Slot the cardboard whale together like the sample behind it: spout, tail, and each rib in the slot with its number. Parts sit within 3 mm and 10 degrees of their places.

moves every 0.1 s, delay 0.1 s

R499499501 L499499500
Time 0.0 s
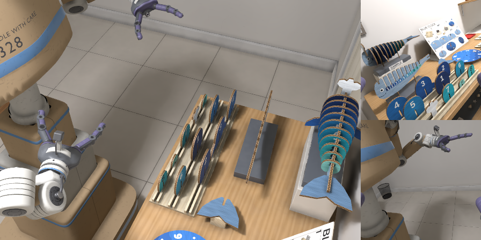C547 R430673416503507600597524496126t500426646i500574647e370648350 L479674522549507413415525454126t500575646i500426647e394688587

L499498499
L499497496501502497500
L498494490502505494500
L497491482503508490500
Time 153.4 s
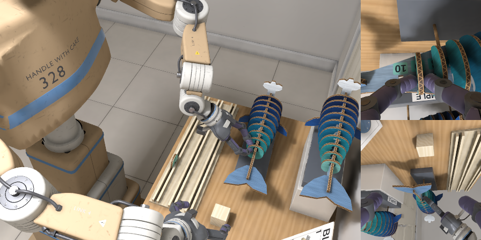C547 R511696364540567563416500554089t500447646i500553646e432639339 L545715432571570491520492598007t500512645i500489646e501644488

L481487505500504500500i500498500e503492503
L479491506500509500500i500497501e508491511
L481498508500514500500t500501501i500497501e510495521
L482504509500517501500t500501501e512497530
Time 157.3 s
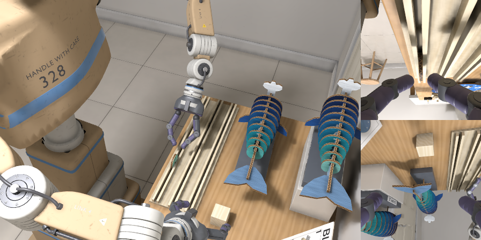C547 R511696365540567563416500554089t500447646i500553646e432639340 L495732447474569433593500464015t500516646i500484646e505645536

L494512487
L495511488t500495500i500505500
L496507493
L497503497t500494500
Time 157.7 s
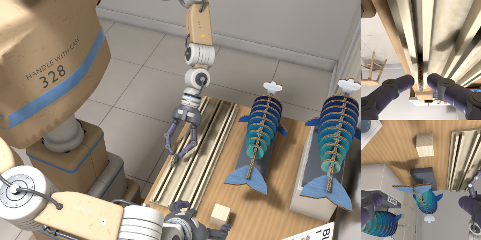C547 R511696364540567563416500554089t500447646i500553646e432639340 L494737442474569433593500464009t500513646i500487647e505650531

Lt500494500i500505500
Lt500495500i500505500
Lt500499500i500501500
L499499500t500495497i500508496
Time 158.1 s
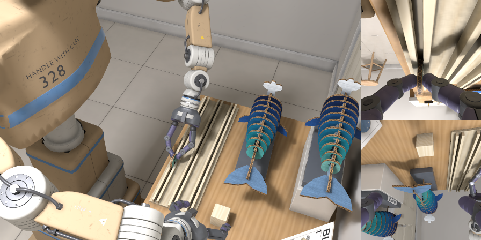C547 R511696365540567563416500554089t500447646i500553646e432639340 L493737442474569433593500464003t500509647i500489647e505650531

L499498500t500490495i500515493
L499491500t500487493i500519490
L500483500
L504482499501495500500t500487494i500519491
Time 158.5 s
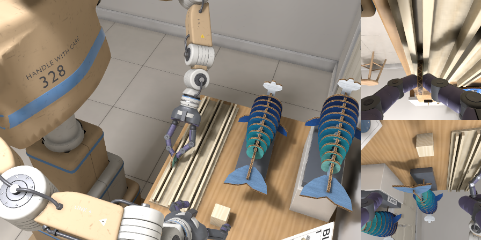C547 R511696365540567563416500554089t500447646i500553646e432639340 L493734442474569433593500464000t500508646i500491646e505648532

L508483498501489500500
L511485497500485500500
L514485496499482500500
L514486496500482500500
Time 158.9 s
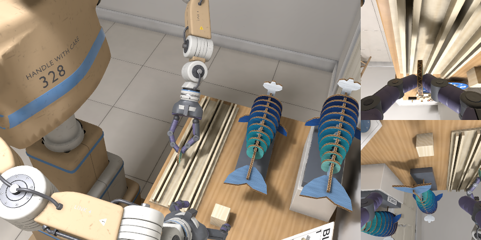C547 R511696365540567563416500554089t500447646i500553646e432639340 L499728440489570429599500485000t500508646i500491646e505646536

L513486495500482500500
L513486495500482500500
L513486495500482500500e501497498
L514486495500481499500e502497495
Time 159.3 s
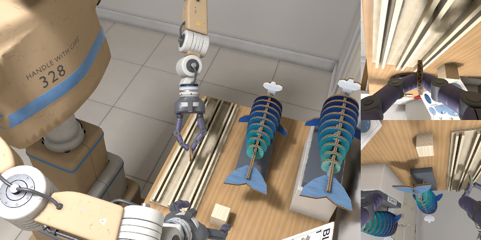C547 R511696365540567563416500554089t500447646i500553646e432639340 L505723439507570429599501511000t500508646i500491646e505645537

L514485495499481499500e503495492
L513486495500482500500e503497490
L513486494500482500500e504496487
L513487495500482500500e504496484
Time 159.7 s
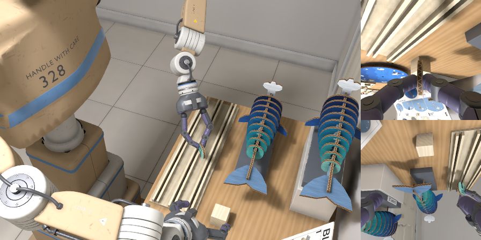C547 R511696365540567563416500554089t500447646i500553646e432639340 L512717436527570433593501538000t500508646i500491646e506644534

L513486495500482500500
L514486495501482500500
L514486494501482500500
L514486494500482499500
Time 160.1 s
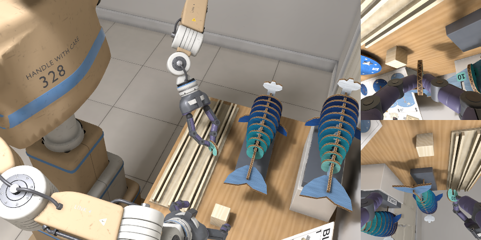C547 R511696364540567563416500554089t500447646i500553646e432639340 L519712434543570443580501560000t500508646i500491646e508641525

L514487495500482499500
L515486495500481500500
L516485494500481500500
L518487493501481500500
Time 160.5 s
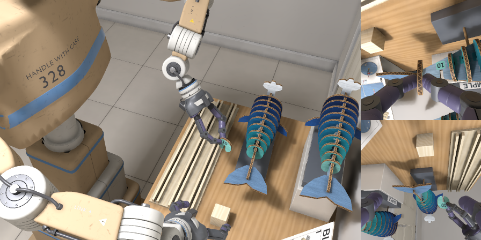C547 R511696364540567563416500554089t500447646i500553646e432639340 L526706432557569456561501579000t500508646i500491646e509639512

L523490491501481500500
L528494489500482500500e493495466
L530496489500484500500
L525497491500488500500
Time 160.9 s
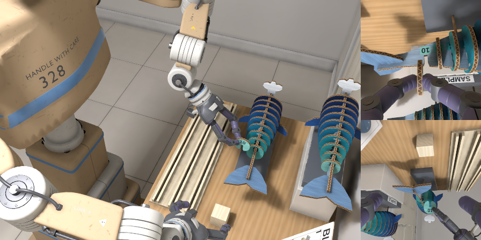C547 R511696364540567563416500554089t500447646i500553646e432639340 L538704428566570472539500592000t500508646i500491646e506637498

L517498494500492500500
L508499498500496500500
hold
hold
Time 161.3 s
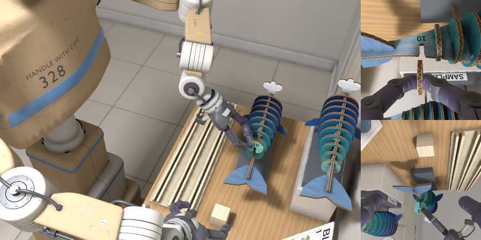C547 R511696364540567563416500554089t500447646i500553646e432639340 L544704426568570477532500595000t500508646i500491646e505637494

hold
hold
hold
L499498503
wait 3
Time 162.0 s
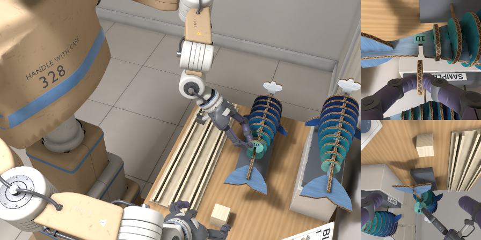C547 R511696364540567563416500554089t500447646i500553646e432639340 L544704427568570477532500595000t500508646i500491646e505637494

L499500502499500500500
L500501502498501500500
L500502502498501500500
L499502502498501500500
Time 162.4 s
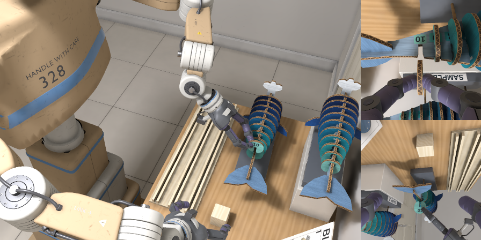C547 R511696364540567563416500554089t500447646i500553646e432639340 L544704427567569475533502594000t500508646i500491646e505638496

L499506502
L499511502
L499515501500498500500
L499515501502497500500
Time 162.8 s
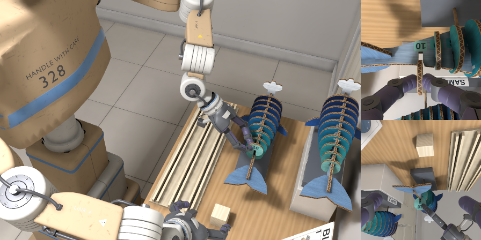C547 R511696364540567563416500554089t500447646i500553646e432639340 L544709427568569475532503595000t500508646i500491646e505641496

L498515500504494499500
L498514499506491498500
L498510499506491498500
L498507500505493498500
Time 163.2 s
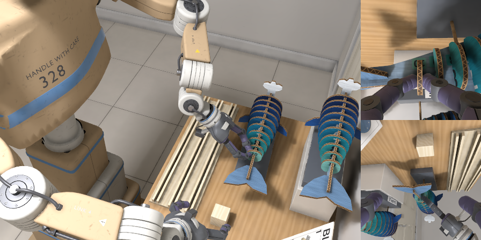C547 R511696364540567563416500554089t500447646i500553646e432639340 L544715426571569487522495597000t500508646i500491646e500645486

hold
hold
L499501502
hold
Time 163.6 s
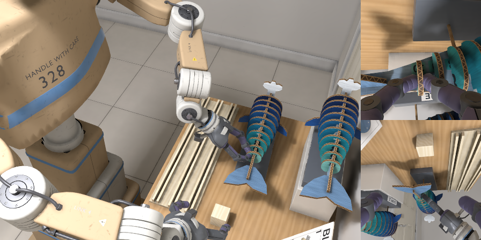C547 R511696364540567563416500554089t500447646i500553646e432639340 L544716426572569491519493598000t500508646i500491646e498646483

Lt500490496i500514494
Lt500497498i500505498
Lt500501500i500499500
Lt500503500i500497500
Lt500503500i500496500
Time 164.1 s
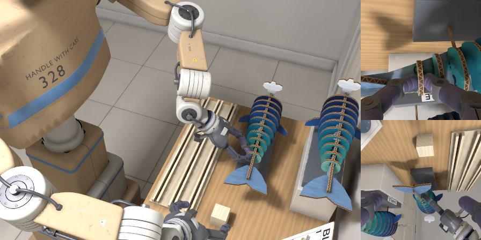C547 R511696364540567563416500554089t500447646i500553646e432639340 L544717426572569491519493598003t500510646i500490646e498647483

hold
Lt500503500
Li500501500
Lt500503500i500501500
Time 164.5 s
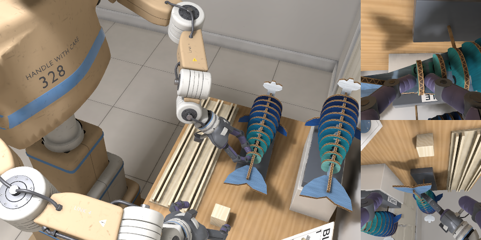C547 R511696364540567563416500554089t500447646i500553646e432639340 L544717426572569491519493598008t500513646i500488646e498647483

hold
Lt500503500
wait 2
L493492503t500503501
L486486505t500510501i500493500
L479480510t500520500i500481500e502487497
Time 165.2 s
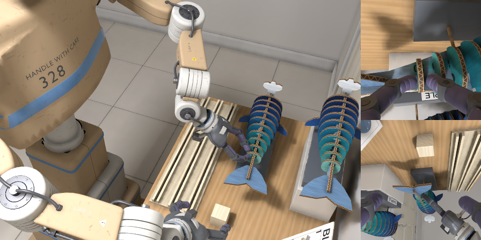C547 R511696364540567563416500554089t500447646i500553646e432639340 L541714427572569491519493598013t500517646i500487646e499646484

L474475515499500500500t500522500i500475501e501458488
L472473525500500500500e499435485
L472472537i500488500e494432488
L473473540e490439493
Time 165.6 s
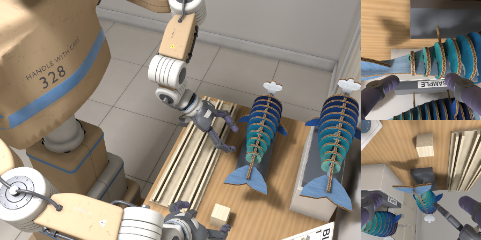C547 R511696364540567563416500554089t500447646i500553646e432639340 L530703436572568489521494598057t500538646i500464647e498624479

L476476537502498501500e487452494
L482482528e487465495
L488488518e489476496
L493494510e493488497
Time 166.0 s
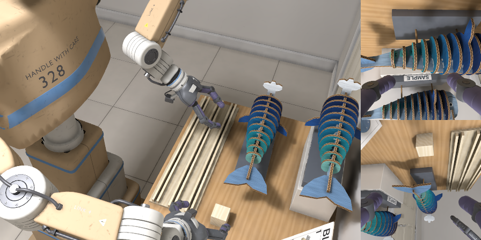C547 R511696364540567563416500554089t500447646i500553646e432639340 L522696447572569490520493598060t500539646i500462647e493607477

L497497504
hold
hold
hold
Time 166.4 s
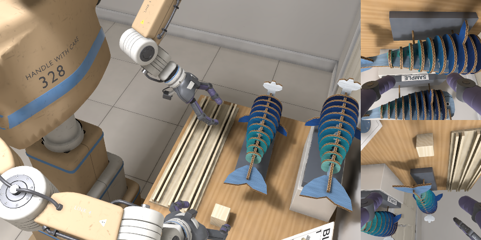C547 R511696364540567563416500554089t500447646i500553646e432639340 L521695448572569491519493598060t500539646i500462647e492606477

hold
hold
hold
hold
